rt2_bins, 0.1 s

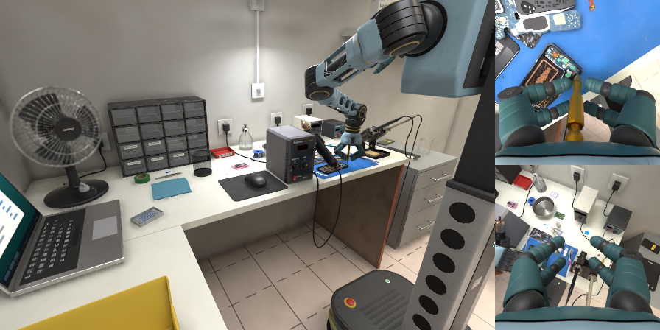R 469 -222 1169, 58 27 -77, 42 -91 0, 35, tips 19 -26 131, 19 26 131, -19 26 131, -19 -26 131. L 378 -26 788, 1 0 -100, -67 -75 0, 13, tips 19 15 109, 19 -14 109, -19 -14 109, -19 14 109. Base. Camera -353 844 1214, 82 -41 -39, -46 -89 -2

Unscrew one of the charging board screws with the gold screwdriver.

0 128 128 128 128 128 128 177 128 128 128 128 128 128 128 128 128 128 128 128 131 129 128 128 128 86 225 128 128 128 128 128 128 128 128 128 128 128 128 128 128 128
